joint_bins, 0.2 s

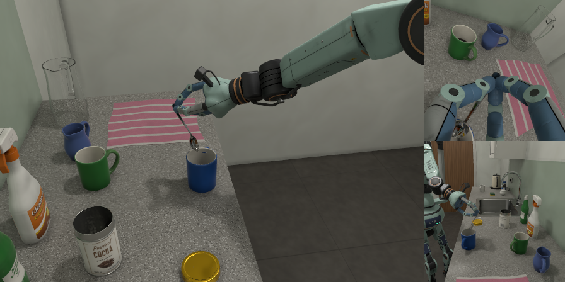R joints 15 26 97 111 31 -36, 707 -64 227, 87 26 -42, 28 -96 0, 0, tips 0 -6 147, 6 5 147, -5 4 147. Torso joints 290. Camera 165 543 672, 49 -67 -56, -81 -59 -1

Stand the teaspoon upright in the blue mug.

128 133 132 141 132 113 30 128 128 128 128 128 128 128 128 128 128
